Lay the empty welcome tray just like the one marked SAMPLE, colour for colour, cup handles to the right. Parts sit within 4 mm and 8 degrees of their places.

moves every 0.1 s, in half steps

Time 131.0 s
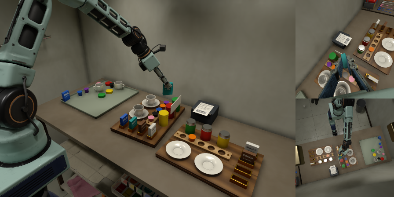C529 R521599468557582509517500401016e424493415

R566500414498524499500
R564500416500524500500
R565500411500526500500
R565500411498524499500
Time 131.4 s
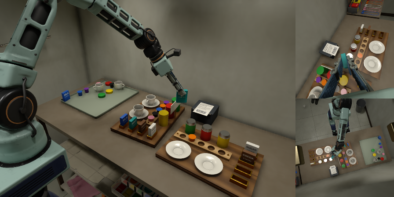C529 R536599448557582498498499400016e430494413

R563500414498524499500
R565500411500524500500
R564500413500524500500
R566498414500524500500
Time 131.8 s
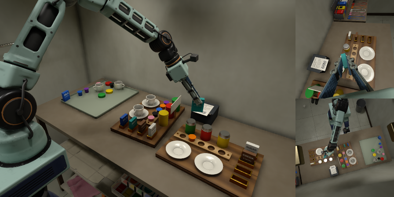C529 R550599429556582488480499402016e439496411

R564500416498524499500
R563500414500524497500
R565502411500524497500e553522479
R564504413500522500500e557526477
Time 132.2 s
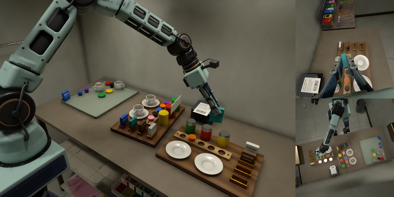C529 R564599410554581478463499407016e450501408

R563514414500522500500e557536485
R560528420500522500500
R557544425498522499500
R552560431500520497500
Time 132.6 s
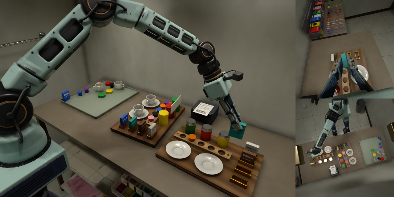C529 R577605392548582469447499415016e463511405

R542578446500514497500
R532590459500510497500
R519588477500506497500
R510574488500504500500
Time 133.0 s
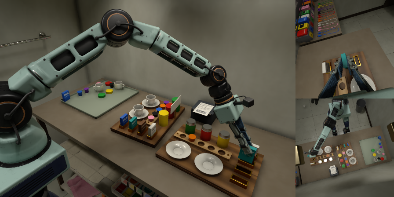C529 R584623382546581465440499420016e473525405

R504542495
hold
hold
hold
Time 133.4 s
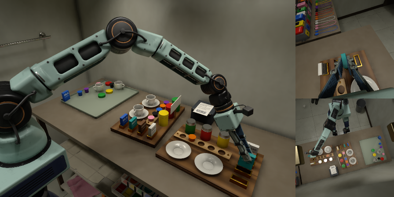C529 R584629382546581464440499420016e475529405

R500512500
R500522500
R500518500
hold
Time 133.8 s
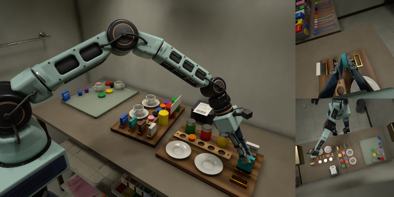C529 R584632382546581464440499420016e476531405

R500500500
hold
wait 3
R500508500
R502516501
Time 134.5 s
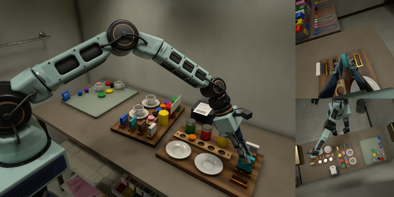C529 R584633382546581464440499420016e476531405

R502524501
R500526500
R498522499
R500512500
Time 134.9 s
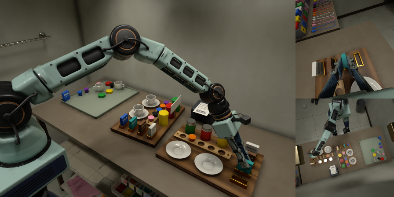C529 R584638382546582464440499420016e477535406

R502504501
hold
hold
hold
R500500500500500500507
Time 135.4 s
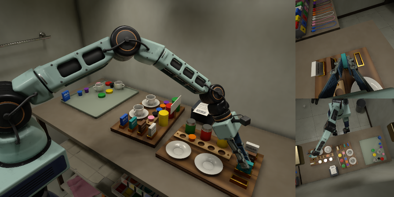C529 R585638382546581464440499420016e477535406

hold
R500498500
hold
R500498500
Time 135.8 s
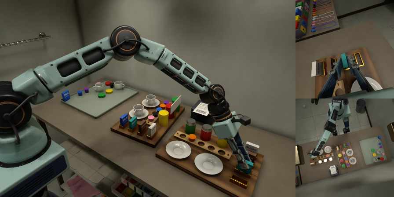C529 R585638382546581464440499420023e477535406

R500494500
R500484500
R500468500
R487458510500498500500
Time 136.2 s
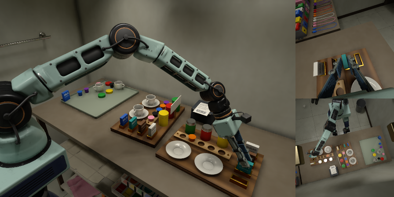C529 R585636382546581464440499420023e476533405

R464454525502492501500
R440462541502486501500
R423474553502482504500
R415490559502482504503
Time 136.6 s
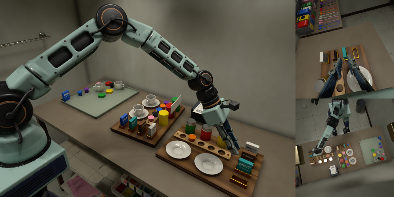C529 R573626390548582470448500415023e466519409

R414496561502480504500
R411498561501480506500
R412498562501480506500
R414502561501480506500
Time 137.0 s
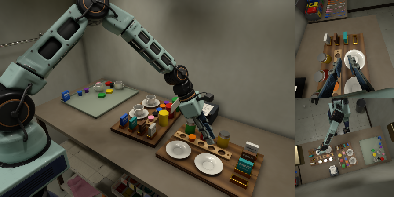C529 R554626404550584478461499408026e453509414

R414502561502480504500
R415500559502480504500
R412500560501480506500
R412502560501480506500
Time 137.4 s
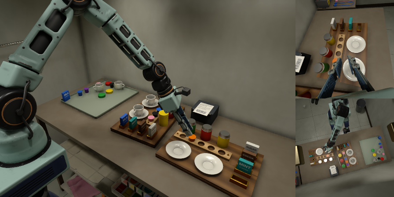C529 R535626417550585487476499403026e440502417

R415502559501480506500
R414500561501480506500
R414500561501480506500
R415500559501482506500
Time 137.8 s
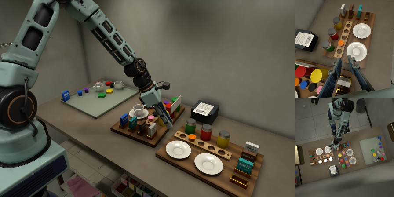C529 R516626431549587495492499400026e427497419

R413502558501480506500
R411502561501480506500
R414500561501480506500
R415500559501480506500e461486491
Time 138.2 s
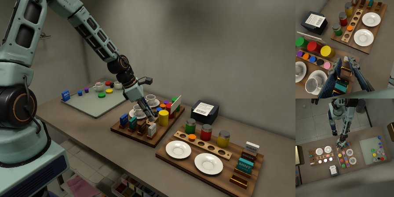C529 R497626444546589503506499400026e416494419

R413500558499480504500e462488492
R412500560499480504500e461492497
R412502562499480504500
R414502561499480504500
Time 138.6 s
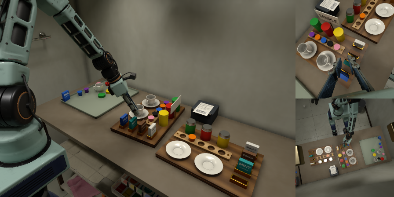C529 R478626457543590509521499402026e406492418

R415500559499478504500
R414500561501478506500
R414500561499480504500
R415500559499480504500
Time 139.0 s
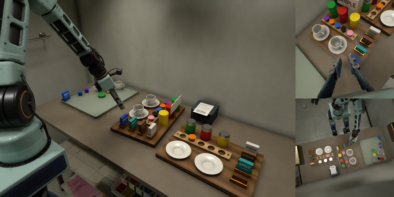C529 R459626471538591514536499407026e399492418

R411500561499480504500
R412500560499480504500
R414500561499478504500
R414500561499478504500
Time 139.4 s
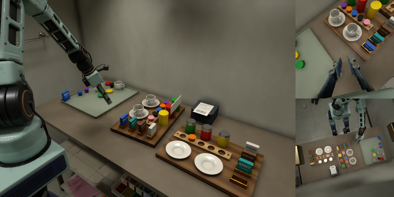C529 R440626484533592519550499414026e393493419

R414500561499480504500
R414500561499480504500
R412500560497478503500
R412500560497478503500
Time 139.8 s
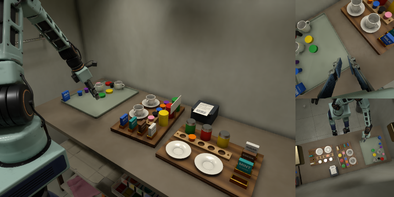C529 R421626497528593522563499423026e389497422

R414500561497480503500
R412500562499480504500
R412500560499480504500
R412500560497478503500
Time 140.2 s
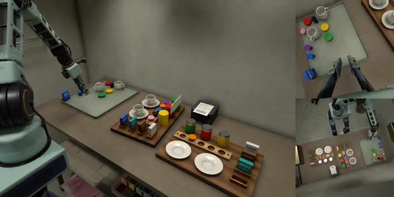C529 R404626509523594524573499432026e386502427

R414500561497478503500
R433500546497484503500
R469500521
R493500505502498501500
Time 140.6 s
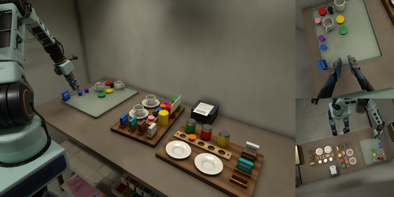C529 R388626520519595524581498442026e383508432

hold
hold
R464502525499492502500
R427504551497482503500
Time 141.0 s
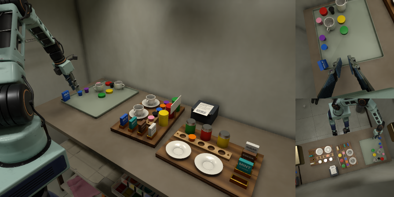C529 R385626522517595525583500444026e383510432

R409510563496480502500
R416514558497480500500
R425520550499482502500
R439526543500486503500
